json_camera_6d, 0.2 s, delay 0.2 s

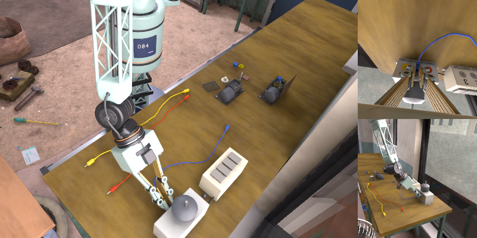R -42 265 844, 40 85 34, 67 -52 52, 11. Base. Camera 885, 11 -63 -77
{"arm": {"position": [-0.042, 0.265, 0.844], "rotation": [-0.625, -0.022, 0.780, 0.672, -0.523, 0.524], "gripper": 0.011}, "base": [0.000, 0.000, 0.000]}

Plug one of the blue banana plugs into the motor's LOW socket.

{"arm": {"position": [-0.038, 0.269, 0.841], "rotation": [-0.616, 0.001, 0.788, 0.673, -0.519, 0.527], "gripper": 0.000}, "base": [0.000, 0.000, 0.000]}
